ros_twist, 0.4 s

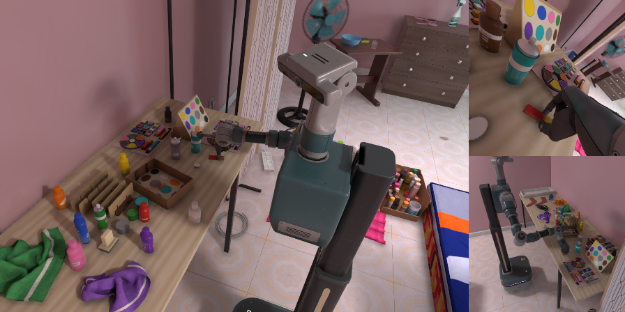R 455 -487 20, 0 0 -100, 33 -95 0, 4, tips 15 32 124, 16 59 125, 6 44 69, -10 40 61, -21 39 55. Base. Camera 56 688 988, 21 -76 -61, -94 -33 9

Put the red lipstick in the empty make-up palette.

twist: {linear: {x: 0.015, y: -0.047, z: 0.069}, angular: {x: 0.00, y: 0.00, z: 0.20}}
gripper: {position: 0.000}
thumb: {thumb_x: 0.000, thumb_y: 0.000, thumb_z: 0.000}
index: {index_x: 0.000, index_y: 0.000, index_z: 0.000}
middle: {middle_x: 0.000, middle_y: 0.000, middle_z: -0.008}
ring: {ring_x: 0.000, ring_y: 0.002, ring_z: -0.005}
little: {little_x: 0.000, little_y: 0.001, little_z: -0.003}
cmd_vel: {linear: {x: 0.000, y: 0.000}, angular: {z: 0.000}}
